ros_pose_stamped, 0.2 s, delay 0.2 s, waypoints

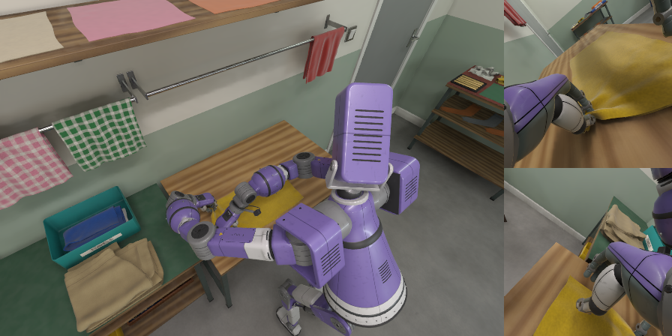R 358 269 65, -1 0 -100, 0 100 0, 41, tips 14 19 124, 21 75 126, 4 74 125, -12 75 122. L 533 257 16, 0 -16 -99, 0 99 -16, 0, tips 18 -45 122, 22 -59 126, 5 -53 123, -13 -51 122. Base. Camera -79 496 1052, 52 -41 -75, -60 -80 2
right_pose: {position: {x: 0.3581, y: 0.2692, z: 0.0648}, orientation: {x: 0.000, y: -1.000, z: 0.002, w: 0.003}}
right_gripper: {position: 0.0406}
right_thumb: {thumb_x: 0.0143, thumb_y: 0.0190, thumb_z: 0.1239}
right_index: {index_x: 0.0212, index_y: 0.0747, index_z: 0.1258}
right_middle: {middle_x: 0.0042, middle_y: 0.0744, middle_z: 0.1252}
right_ring: {ring_x: -0.0123, ring_y: 0.0750, ring_z: 0.1216}
left_pose: {position: {x: 0.5328, y: 0.2573, z: 0.0157}, orientation: {x: 0.001, y: 0.997, z: -0.081, w: 0.002}}
left_gripper: {position: 0.0000}
left_thumb: {thumb_x: 0.0177, thumb_y: -0.0454, thumb_z: 0.1221}
left_index: {index_x: 0.0221, index_y: -0.0593, index_z: 0.1257}
left_middle: {middle_x: 0.0047, middle_y: -0.0530, middle_z: 0.1235}
left_ring: {ring_x: -0.0128, ring_y: -0.0514, ring_z: 0.1219}
base: {forward: 0.0000, left: 0.0000, turn_left: 0.000}

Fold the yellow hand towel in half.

right_pose: {position: {x: 0.3618, y: 0.2855, z: 0.0472}, orientation: {x: 0.000, y: -1.000, z: 0.002, w: 0.004}}
right_gripper: {position: 0.0422}
right_thumb: {thumb_x: 0.0151, thumb_y: 0.0183, thumb_z: 0.1247}
right_index: {index_x: 0.0214, index_y: 0.0757, index_z: 0.1260}
right_middle: {middle_x: 0.0043, middle_y: 0.0753, middle_z: 0.1252}
right_ring: {ring_x: -0.0123, ring_y: 0.0758, ring_z: 0.1216}
left_pose: {position: {x: 0.5324, y: 0.2574, z: 0.0147}, orientation: {x: 0.000, y: 0.997, z: -0.074, w: 0.001}}
left_thumb: {thumb_x: 0.0202, thumb_y: -0.0749, thumb_z: 0.1048}
left_index: {index_x: 0.0196, index_y: -0.0358, index_z: 0.1153}
left_middle: {middle_x: 0.0051, middle_y: -0.0450, middle_z: 0.1195}
left_ring: {ring_x: -0.0128, ring_y: -0.0513, ring_z: 0.1219}
base: {forward: 0.0001, left: -0.0001, turn_left: 0.000}
